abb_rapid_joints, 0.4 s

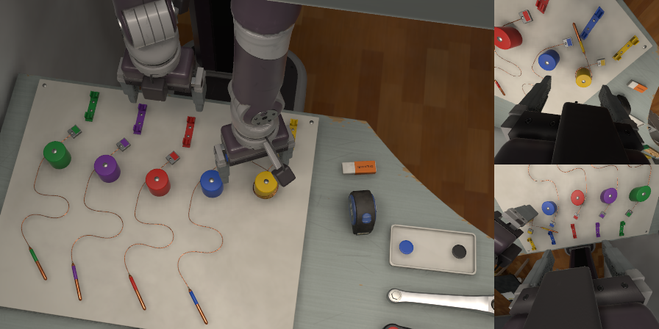R joints -28 20 29 110 0 20 28, 349 -36 200, 0 0 -100, 0 -100 0, 94. L joints -14 46 18 109 131 -2 89, 405 110 98, 8 1 -100, -43 90 -3, 94. Torso joints 830. Base. Camera 774 149 1117, -34 -5 -94, -14 99 0
T_ROB_R: MoveAbsJ [-28.0,20.3,29.4,110.0,-0.2,20.3,28.2], vmax, fine, tool0;
T_ROB_R: g_MoveTo 94.0;
T_ROB_L: MoveAbsJ [-14.0,46.4,18.3,109.5,130.8,-2.1,88.7], vmax, fine, tool0;
T_ROB_L: g_MoveTo 94.0;
Set_torso [829.7];
Set_base [0.0,0.0,0.0];

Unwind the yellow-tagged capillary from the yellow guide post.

T_ROB_R: MoveAbsJ [-28.0,21.4,27.6,111.1,-0.1,19.9,28.0], vmax, fine, tool0;
T_ROB_L: MoveAbsJ [-18.2,48.7,18.9,108.7,157.1,-5.9,95.0], vmax, fine, tool0;
Set_base [0.0,-0.1,0.0];
